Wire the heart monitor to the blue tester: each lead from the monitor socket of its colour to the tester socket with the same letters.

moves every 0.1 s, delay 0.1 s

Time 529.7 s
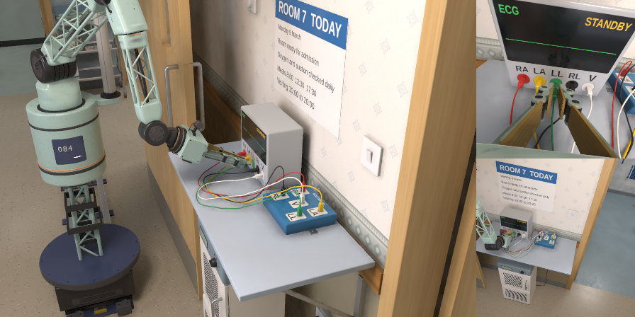C527 R495707639582549528532500405012e402552640

R507500502499499502500
R508500503
R507500502
R509500503
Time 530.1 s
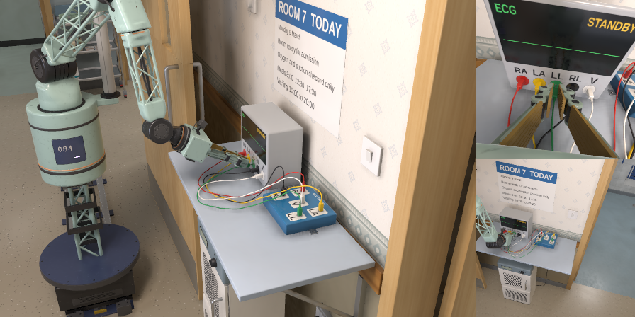C527 R498707640581551529533500406012e403552642

R511500504
R512500504
R512500504
R512501503
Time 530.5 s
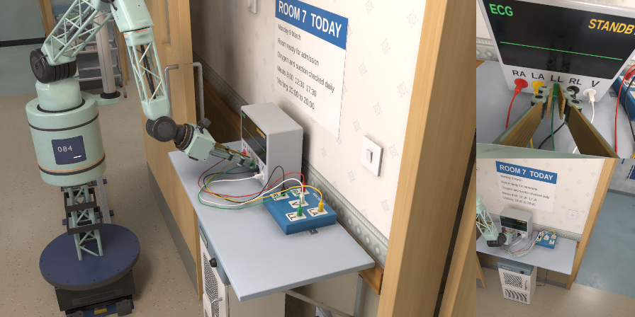C527 R501707641580552529533500406012e405551644

hold
hold
R504500500
R500500499
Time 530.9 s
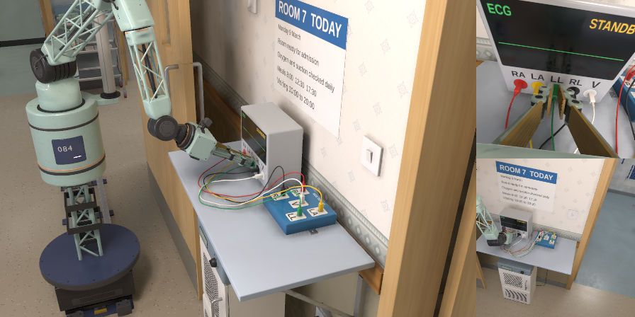C527 R501707641580553528533500406012e406551644

R499500500
R500500500500500499500
hold
hold
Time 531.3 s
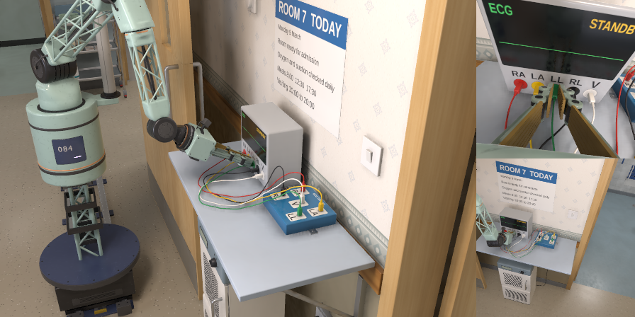C527 R501707641581551528533500406012e405552644

hold
hold
R499500499
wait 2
R499500499500500500510
R499500499500500500509
hold
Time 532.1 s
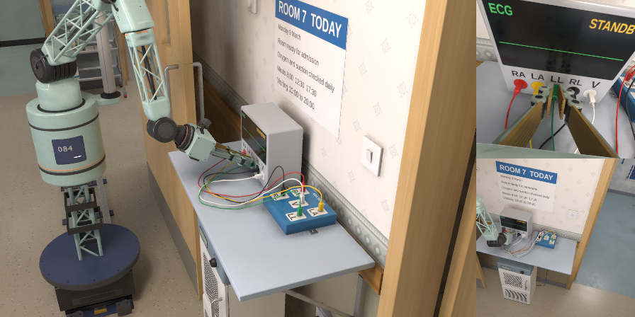C527 R501707641581551529533500406012e405552643

hold
hold
hold
hold
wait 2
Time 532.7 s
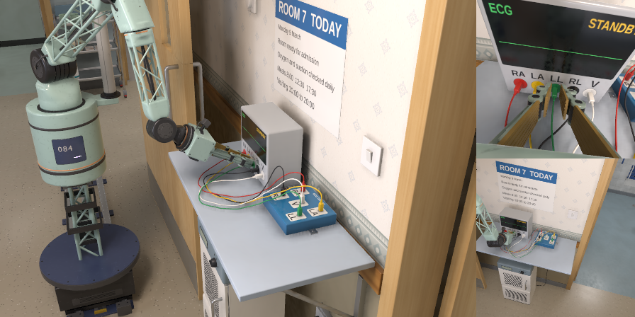C527 R501707641581551528533500406021e405552643

hold
R501500501
hold
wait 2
R493493498500500500529
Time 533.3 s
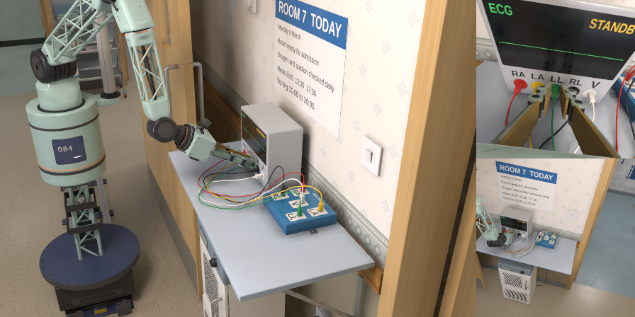C527 R501707641581551528533500406021e405552644

R486485496
R478476493
R473471491
R468465489
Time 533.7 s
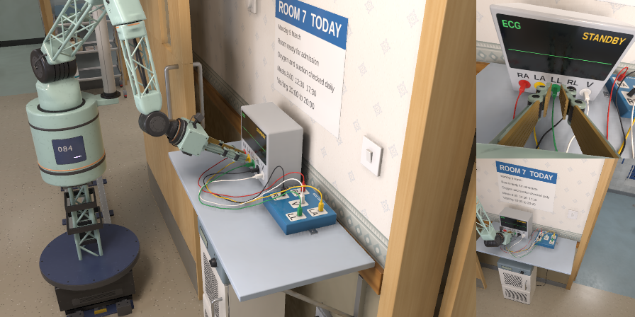C527 R492698638581551528532499405021e396543644

R466462490
R466461490
R466461489
R469463489
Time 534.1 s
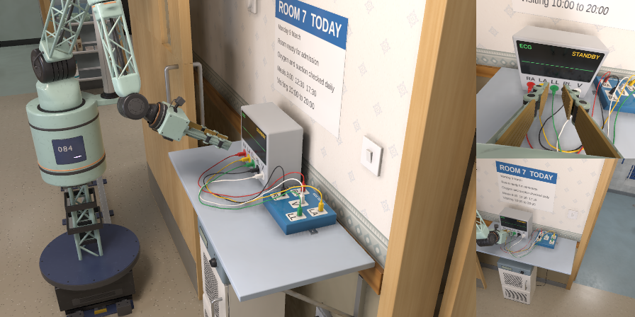C527 R477680633582551527532499405048e380528646

R473468490
R479476492
R486483495
R494492497
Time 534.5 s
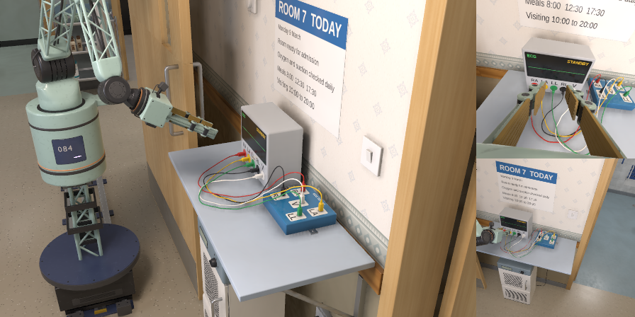C527 R468669630581551528532500405050e369520649

hold
R500500500
hold
hold
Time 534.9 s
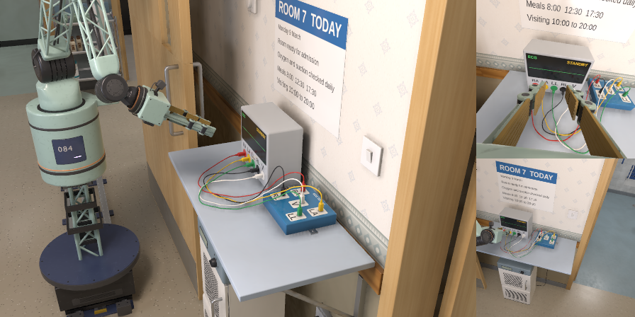C527 R467668630581551528533500406050e369520649

hold
hold
hold
hold
